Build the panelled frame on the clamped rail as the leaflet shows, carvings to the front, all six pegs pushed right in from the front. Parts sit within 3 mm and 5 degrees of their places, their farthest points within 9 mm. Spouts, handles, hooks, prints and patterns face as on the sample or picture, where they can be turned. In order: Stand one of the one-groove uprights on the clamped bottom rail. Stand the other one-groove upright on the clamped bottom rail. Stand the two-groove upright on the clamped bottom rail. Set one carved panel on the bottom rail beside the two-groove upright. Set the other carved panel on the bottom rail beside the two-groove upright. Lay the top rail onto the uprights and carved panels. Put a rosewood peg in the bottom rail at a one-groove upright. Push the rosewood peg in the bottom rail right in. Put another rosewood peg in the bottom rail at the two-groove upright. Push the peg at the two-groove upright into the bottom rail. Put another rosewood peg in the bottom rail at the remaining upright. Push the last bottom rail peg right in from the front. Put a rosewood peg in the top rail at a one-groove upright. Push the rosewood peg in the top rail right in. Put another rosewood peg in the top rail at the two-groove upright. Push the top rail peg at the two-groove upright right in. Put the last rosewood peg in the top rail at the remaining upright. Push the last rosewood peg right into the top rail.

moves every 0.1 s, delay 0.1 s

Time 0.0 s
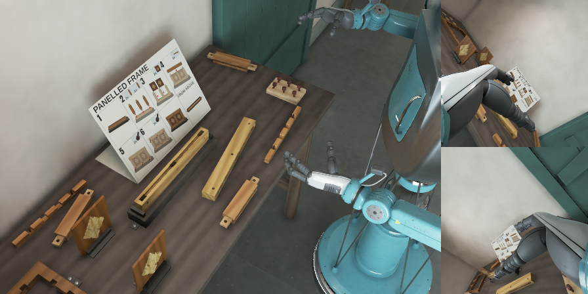C548 R577730580432498426426502568096t515488623i521606624m504606625e695739574 L557740459473493596596495527096t515512623i521394624m504394625e653736382

hold
R502505497502499499500t500506501i500494501m500494500 L498498505498500499500t500494501i500506501m500506500
R506512492504499498500t500511501i500489501m500488500 L494495513495499497500t500489501i500511501m500512500
R510521486506498497500t500511501i500488501m500488500 L487491523491500496500t500489501i500512501m500512500
R514529481509497496500t500512500i500488500m500488500 L478486530488503494500t500488500i500512500m500512500
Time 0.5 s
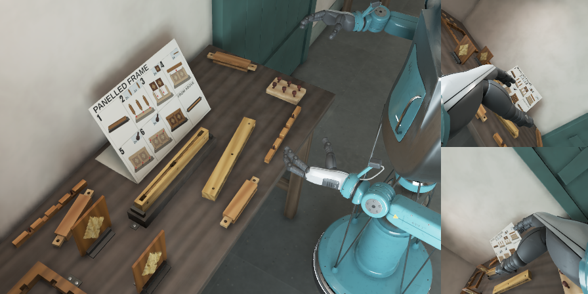C548 R579734578433502426426500567086t515496624i521596626m504598625e696739573 L555739463472498596596494528086t515504624i521404626m504403625e652737383

R516534477511496495500t500509500i500493500m500493500 L471481533487506493500t500491500i500507500m500507500
R517536475512495494500t500509500i500496500m500497500 L467479532486509494500t500492500i500504500m500503500
R518537475512495493500t500502500m500498500 L466479531487512496500t500498500m500502500
R518538475512496492500t500503500i500499500 L465481528487513497500t500497500i500501500
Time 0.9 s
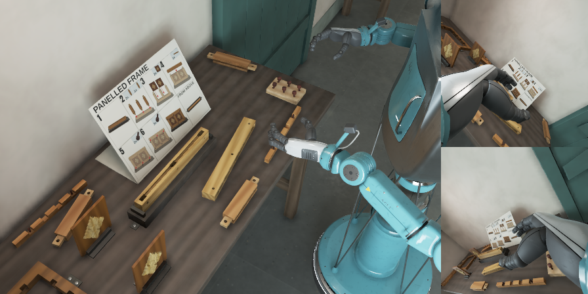C548 R586749568438519424422496562066t515508624i521588626m504589625e701738564 L543732477483518597598491519066t515493624i521412626m504411625e627739383

R518538474512496492500t500513500i500491500m500495500e515487497 L466484526489514499500t500487500i500508500m500505500
R518537474512496493500t500501500i500498500m500497500e514486503 L467488524490515500500t500498500i500501500m500503500
R519537474512496493500t500504500i500498500m500497500 L469492523491516501500t500496500i500503500m500503500
R519537474512496492500t500495500i500502500 L471496523492516503500t500505500i500499500
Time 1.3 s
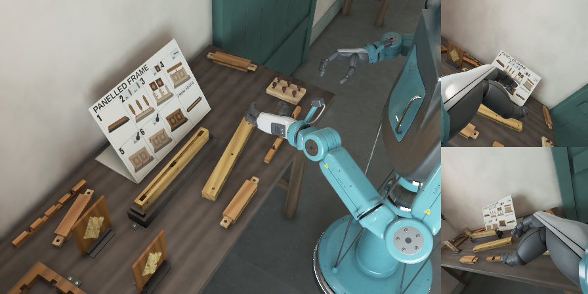C548 R594766557446538425418494557056t515513625i521583626m504585625e707733561 L530727488503534594600491500056t515487625i521416626m504415625e598726384

R518537474512495492500e507493497 L474499523493516504500
R518537474512495492500e505493504 L476503522493516504500
R516535477512496492500e504496499 L478505520494515505500
R514530479512496492500e502500491 L482506518495514505500
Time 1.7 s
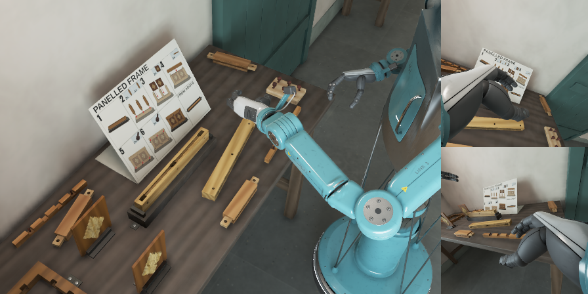C548 R602782545456557431414495551059t515510625i521584626m504584625e710730560 L521728498523544587597495477059t515490625i521416626m504416625e580714393

R509522484511496493500e500502487 L486506515497512504500
R505513491508497495500e499503487 L489505512498509504500
R501506498505498497500e499502491 L493504508498506503500
R500502500e499501496
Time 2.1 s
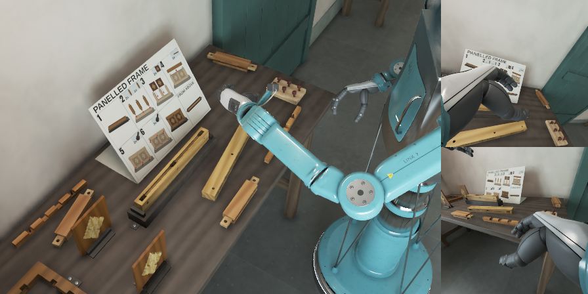C548 R606791540464569437411496546059t515510625i521584626m504584625e710730555 L516730504534549580592500461059t515490625i521416626m504416625e574714404

R500500500e500500499
hold
hold
B502502500
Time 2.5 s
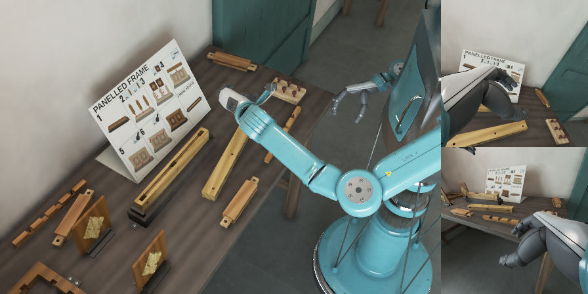C548 R606791540465570438411496545059t515510625i521584626m504584625e710731554 L515731504534550579592500460059t515490625i521416626m504416625e573714406

B506506499
B511513498
B517520497
B522526496
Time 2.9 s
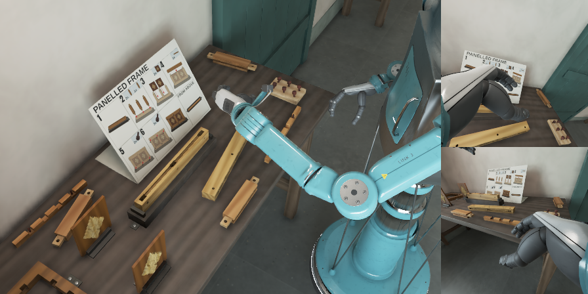C548 R602791537465570438411496546059t515510625i521584626m504584625e707731552 L512730502535550579592500460059t515490625i521416626m504416625e570714404

L499501499 B527532495
B532537494
B536541493
B539545493
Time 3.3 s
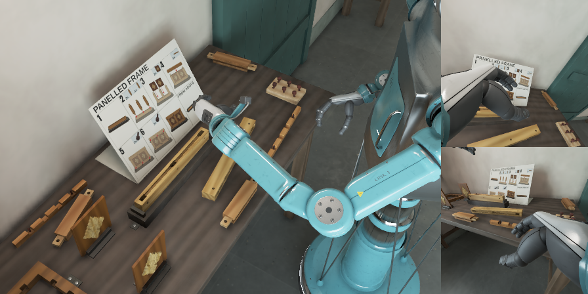C548 R588791525464570439412496547059t515510625i521584626m504584625e695731539 L498730491536550579591500459059t515490625i521416626m504416625e556714393

B542548493
B544551492
B545552491
B545553491
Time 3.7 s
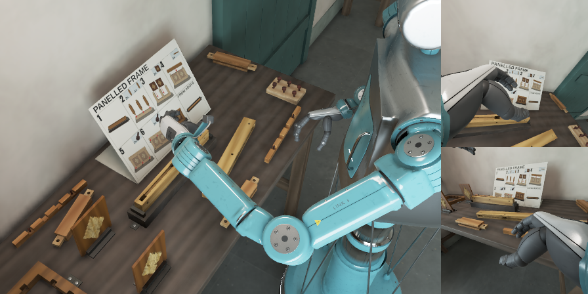C548 R568791508462570440413496549059t515510625i521584626m504584625e675731521 L476731476538550578590500456059t515490625i521416626m504416625e532714378

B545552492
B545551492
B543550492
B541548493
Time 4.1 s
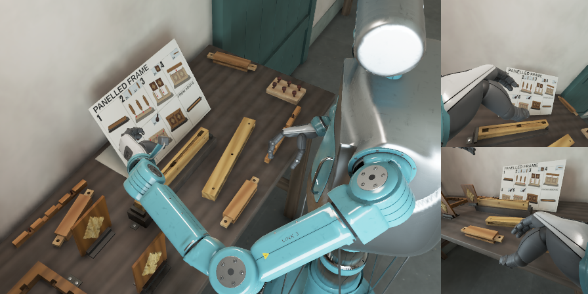C548 R545791491461570441414496551059t515510625i521584626m504584625e653731500 L453731461540550577589500454059t515490625i521416626m504416625e507714361

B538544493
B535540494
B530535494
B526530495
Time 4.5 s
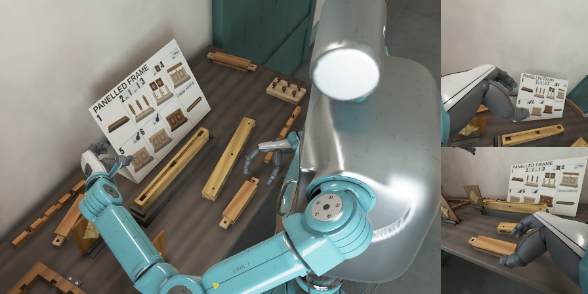C548 R526791477460570441415496553059t515510625i521584626m504584625e633731483 L433731449541550576588500452059t515490625i521416626m504416625e484714347

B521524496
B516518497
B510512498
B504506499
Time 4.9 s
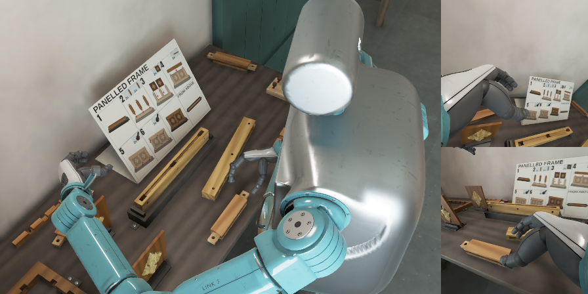C548 R516791470459570442416496554059t515510625i521584626m504584625e622731474 L423731443542550576587500451059t515490625i521416626m504416625e471714340

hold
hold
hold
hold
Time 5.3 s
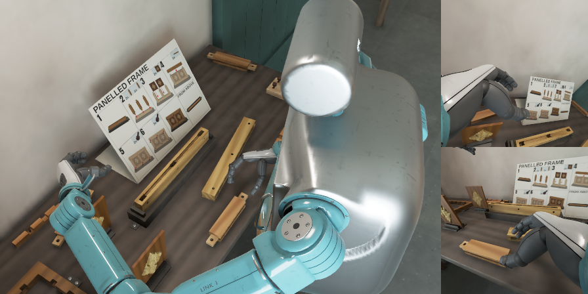C548 R516791469459570442416496554059t515510625i521584626m504584625e621731473 L423730443542550575587500451059t515490625i521416626m504416625e470714339

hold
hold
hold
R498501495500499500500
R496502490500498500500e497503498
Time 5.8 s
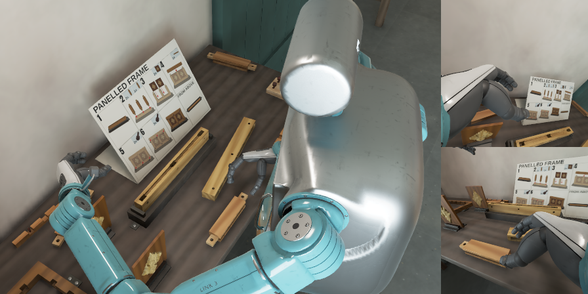C548 R516791469459570442416496554059t515510625i521584626m504584625e621731473 L423731443542550576587500451059t515490625i521416626m504416625e470714339

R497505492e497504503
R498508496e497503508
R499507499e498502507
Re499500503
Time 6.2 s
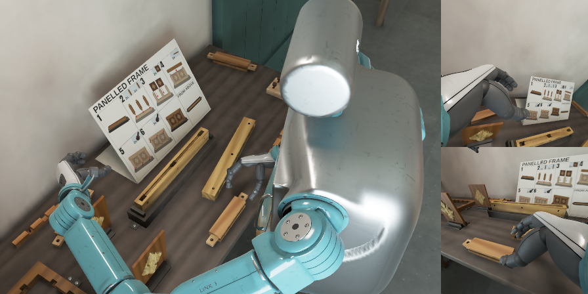C548 R515793466460570441415496553059t515510625i521584626m504584625e620732474 L422731443542550576587500451059t515490625i521416626m504416625e470714339

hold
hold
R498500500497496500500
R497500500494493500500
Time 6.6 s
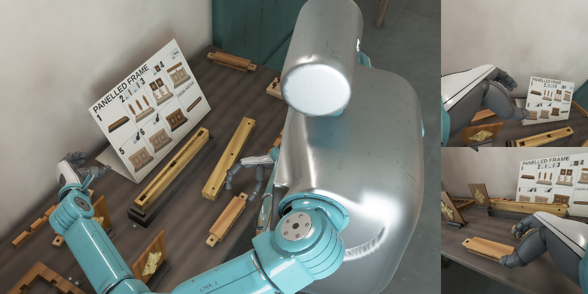C548 R515794466460570441415496553059t515510625i521584626m504584625e619732474 L422731443542550576587500451059t515490625i521416626m504416625e470714339

R496501500493492500500
R496502500492491500500e487501549
R495501499492490500500e483500550
R495501499491490498500e481501542
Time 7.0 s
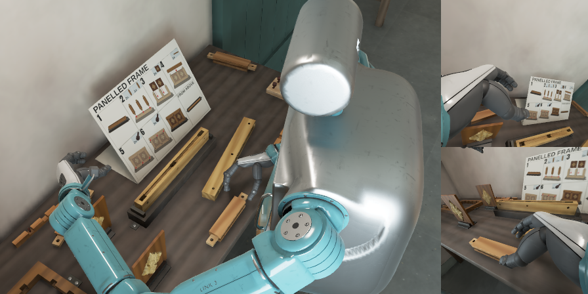C548 R513794465467564430410500543059t515510625i521584626m504584625e616733491 L423731443542550576587500451059t515490625i521416626m504416625e470714339

R494500498490489495500
R492499497489489492500
R491497496491490488500
R492495495494492485500
